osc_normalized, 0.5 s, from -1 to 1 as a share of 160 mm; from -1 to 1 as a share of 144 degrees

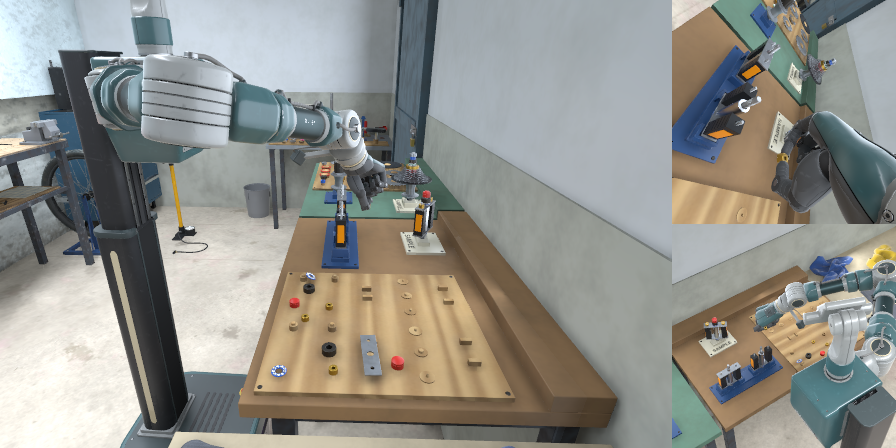R 523 -54 141, 34 -7 -94, 18 98 0, 2, tips 18 34 106, 20 57 108, 6 45 63, -10 42 56, -22 42 50. Base. Camera 498 -869 440, -6 92 -38, 100 7 1

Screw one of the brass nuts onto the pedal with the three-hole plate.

[-0.213, 0.705, 0.109, 0.002, -0.001, -0.063, 0.99, 0.000, 0.000, 0.000, 0.000, 0.000, 0.000, 0.000, 0.000, 0.000, 0.000, 0.000, 0.000, 0.000, 0.000, 0.000, 0.000, 0.000, 0.000]
